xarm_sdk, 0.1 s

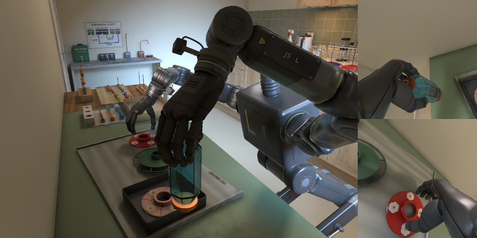R 551 -181 915, 0 0 -100, 98 17 0, 68, tips 15 5 124, 21 88 125, 4 89 126, -12 89 122, -28 91 109. L 579 384 1112, 0 0 -100, -88 -47 0, 51, tips 16 -15 124, 21 -82 125, 4 -81 125, -13 -75 122, -28 -77 109. Base. Camera 713 766 1332, -29 -88 -37, -95 32 -2
right.set_servo_cartesian([550.6, -181.2, 914.9, -179.9, 0.0, 100.1])
right.set_gripper_position(601)
right.move_thumb(15.0, 5.3, 124.4)
right.move_index(21.4, 87.8, 125.5)
right.move_middle(4.2, 88.6, 125.6)
right.move_ring(-12.4, 89.0, 121.8)
right.move_little(-27.7, 91.2, 108.5)
left.set_servo_cartesian([579.0, 384.1, 1111.7, -179.8, 0.2, -62.2])
left.set_gripper_position(456)
left.move_thumb(15.5, -14.9, 124.3)
left.move_index(21.3, -81.7, 125.3)
left.move_middle(3.6, -81.1, 125.3)
left.move_ring(-13.0, -75.1, 121.8)
left.move_little(-28.0, -76.5, 109.1)
base.move(0.0, 0.0, 0.0)

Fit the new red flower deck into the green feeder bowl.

right.set_servo_cartesian([550.0, -184.1, 897.6, -179.9, 0.1, 100.1])
right.set_gripper_position(600)
right.move_thumb(15.1, 5.1, 124.4)
right.move_index(21.3, 87.3, 125.4)
right.move_middle(4.2, 88.8, 125.6)
right.move_ring(-12.4, 89.2, 121.8)
right.move_little(-27.6, 90.5, 108.2)
left.set_servo_cartesian([579.4, 383.9, 1112.6, -179.8, 0.2, -62.2])
left.set_gripper_position(321)
left.move_thumb(16.8, -37.0, 120.2)
left.move_index(20.2, -66.6, 123.3)
left.move_middle(3.8, -73.2, 124.2)
left.move_ring(-12.9, -74.9, 121.7)
left.move_little(-28.0, -76.4, 109.1)
base.move(-0.1, -0.1, 0.0)
